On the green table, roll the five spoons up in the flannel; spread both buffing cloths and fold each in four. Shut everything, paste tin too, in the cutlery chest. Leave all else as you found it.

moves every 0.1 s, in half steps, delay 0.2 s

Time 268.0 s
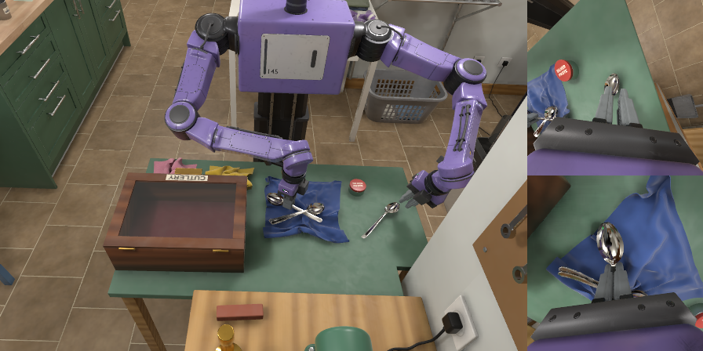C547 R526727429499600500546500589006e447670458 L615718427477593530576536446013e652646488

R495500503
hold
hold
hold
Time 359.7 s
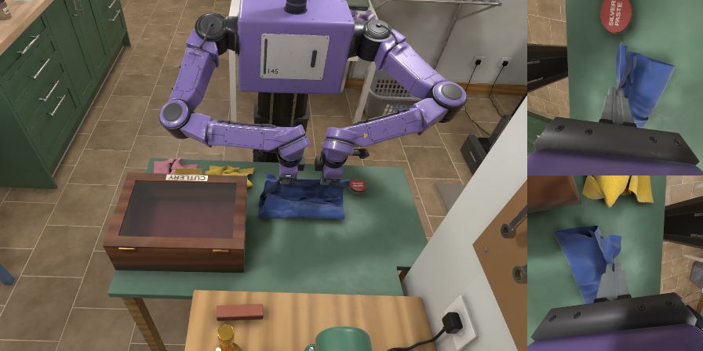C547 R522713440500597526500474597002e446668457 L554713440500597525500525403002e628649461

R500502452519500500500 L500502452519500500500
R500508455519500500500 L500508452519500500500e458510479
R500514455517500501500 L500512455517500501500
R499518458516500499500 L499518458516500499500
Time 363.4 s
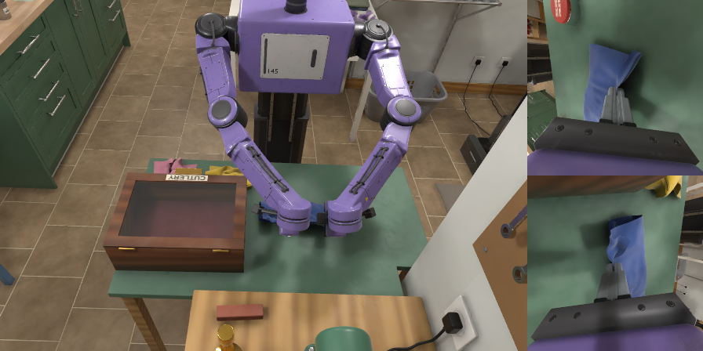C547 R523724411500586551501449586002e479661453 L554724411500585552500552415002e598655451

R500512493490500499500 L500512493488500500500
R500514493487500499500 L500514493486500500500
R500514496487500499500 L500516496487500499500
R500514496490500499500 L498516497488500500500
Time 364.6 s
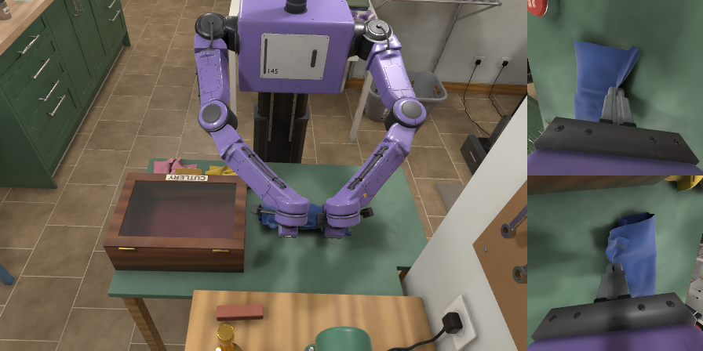C547 R522729410501591541500459591002e472664453 L553729409500591540500540409002e602657452

R500502500498500501500
R501502497496500500500 L502502499497498499500
R501504497494500502500 L502504499494498499500
R501504497494500502500
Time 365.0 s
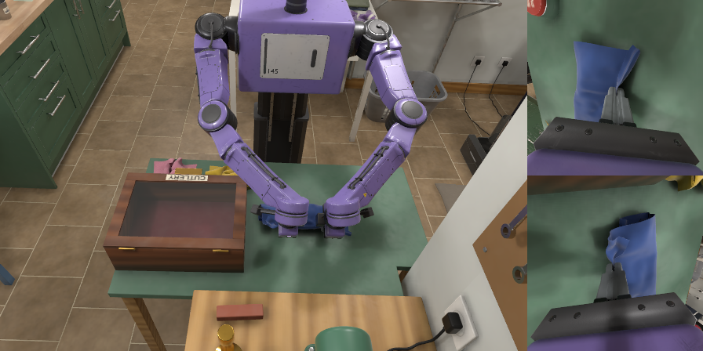C547 R522729410501591540500460591002e472664453 L554729409500592540499540408002e603657452

L500504500
R500502500
hold
L500500500498500501500
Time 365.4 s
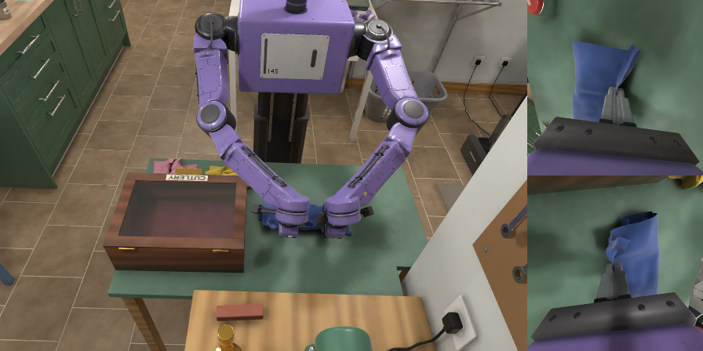C547 R523730409500593538500462593002e471665453 L554729409500592538501538408002e603657452

hold
L500500500
hold
R500500500500500500511 L500500500500500500511
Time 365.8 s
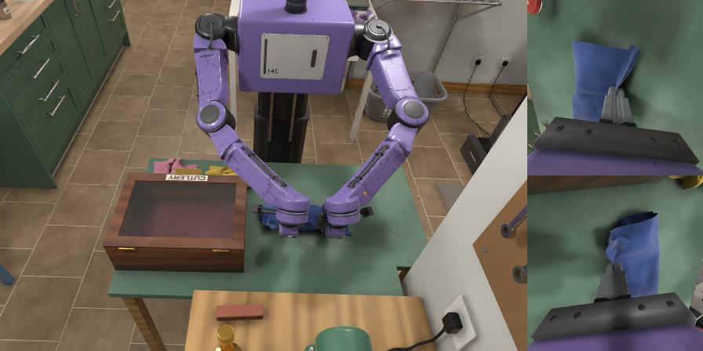C547 R523730409500593538500462593002e471665453 L554730409500593537500537407002e604657453

hold
hold
hold
hold
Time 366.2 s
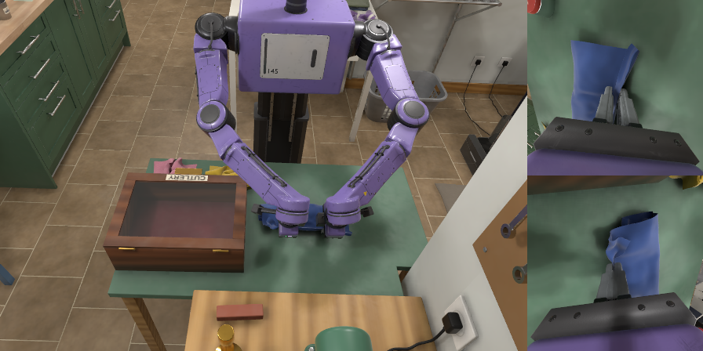C547 R522730409500593538500462593002e471665453 L554730409500593537500537407013e604657453

hold
hold
hold
hold
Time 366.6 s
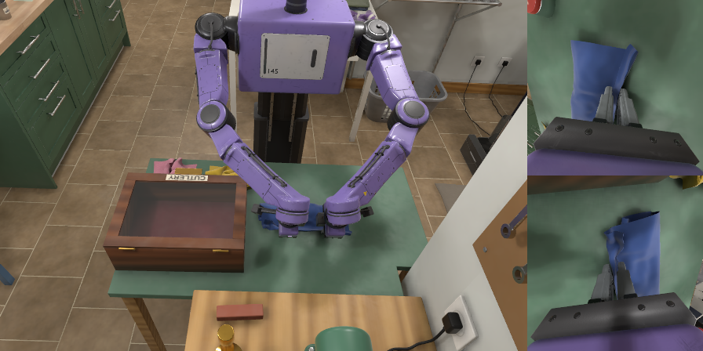C547 R523730409500593538500462593013e471665453 L554730409500593537500537407013e604657453

hold
hold
hold
hold
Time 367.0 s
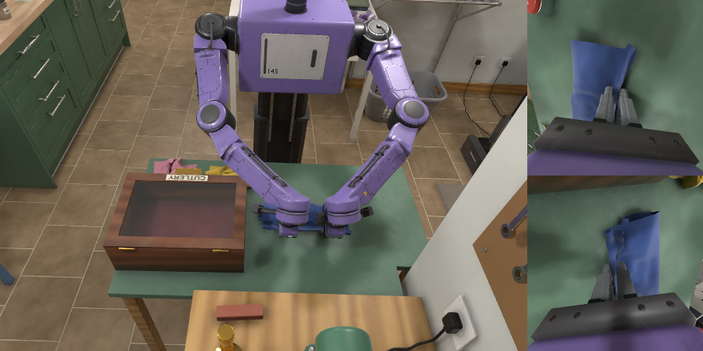C547 R523730409500593538500462593013e471665453 L554730409500593537500537407013e604657453

hold
R500498496493500500500e489508502 L498500494494500499500
R500498488486500500500e482510502 L499498487487500499500
R499498479478500500500 L498498478478500500500
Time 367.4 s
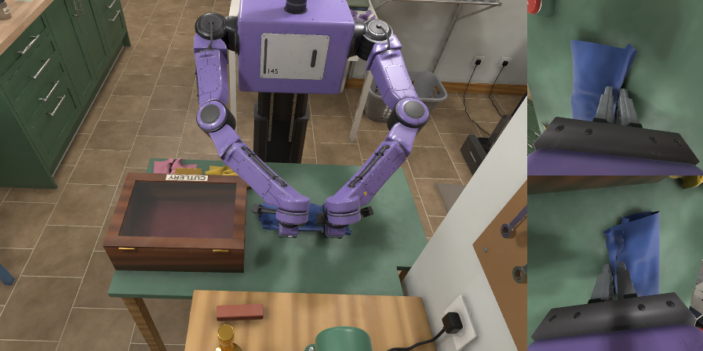C547 R523730409500593538500462593013e471665453 L554730409500593537500537407013e604657453

R498498471471500499500 L499498472471502499500
R499496465464500499500 L499498465465502501500e529502508
R499494461461500499500 L500496462462502500500
R501490468465500501500 L500490467465500501500
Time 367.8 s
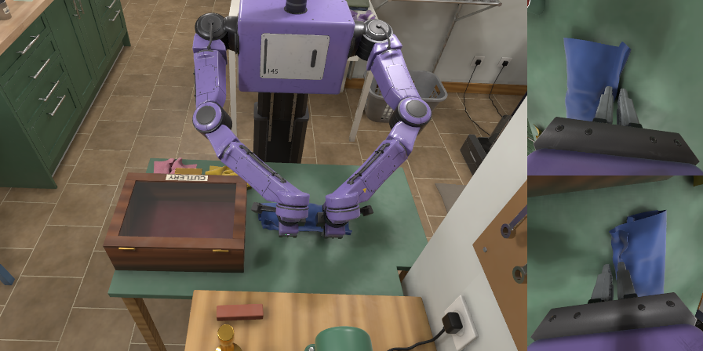C547 R522729406500596526500474596013e466666454 L553729406501596527500527404013e607656453

R500484478471500499500 L500482478471500499500
R499472491478500500500e469500500 L501470490478500500500
R499462498483500499500e469498500 L499462498484500501500
R499458503486500500500e474496500 L499458503487500501500
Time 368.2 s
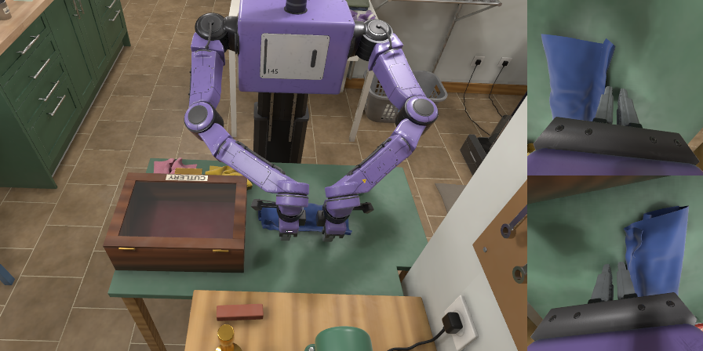C547 R522728401500600508500492600013e460666454 L553728401501600509500509400013e612655454

R499460506488500500500 L499460506487500501500
R502466511488500500500 L499466510488500500500
R501472516491500501500 L501472516490500499500
R501476523491500501500 L501476523490500499500
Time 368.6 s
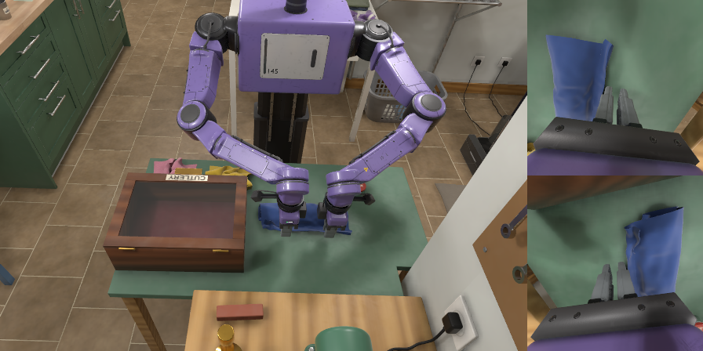C547 R522721401500600500500500600013e456665454 L553721401500600501500501400013e616652455

R499478529491500501500 L499478529491500501500
R500482533493500500500 L500482533493500500500e527496513
R501486535493500500500 L501486535493500500500
R500490531e478504507 L500490531
